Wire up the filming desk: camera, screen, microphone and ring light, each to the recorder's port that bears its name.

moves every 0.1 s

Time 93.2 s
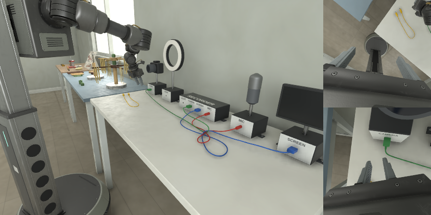C520 R459576589522592533583500445030e473497515 L377478567500600500584500445110e313383565

R469502497493462503500
R469503496493462503500e502493501
R469504495493463502497e499492505
R469506495493464501500
R472509496494466500500
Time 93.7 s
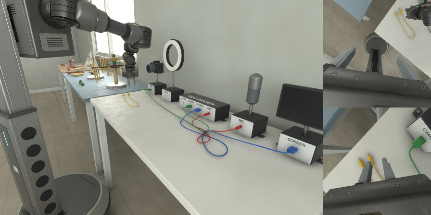C520 R443579587498596528600500507027e474494516 L377479567500600500584500445110e313383565

R479515498495474500500
R486519500497483500500
R493514501498492500500
hold
hold
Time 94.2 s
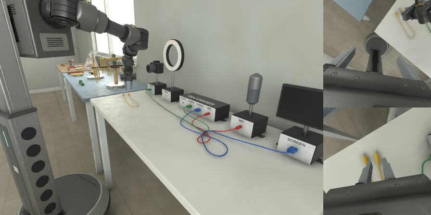C520 R438585587493597523596501528027e469496520 L377479567500600500584500445110e313383565

hold
hold
R499512502
R498523504500500499500
R497529504500500499500
R498524504
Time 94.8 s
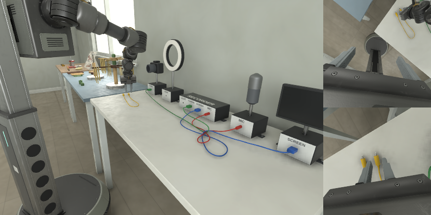C520 R438592588493597523596500528027e466501521 L377479567500600500584500445110e313383565

R499514502
hold
hold
R501500499501500500473
R501500500
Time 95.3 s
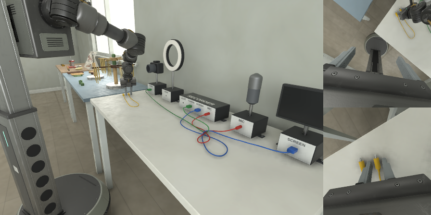C520 R438595589493597523596500528026e465503521 L377479567500600500584500445110e313383565

R500500500
hold
hold
hold
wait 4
R500487499
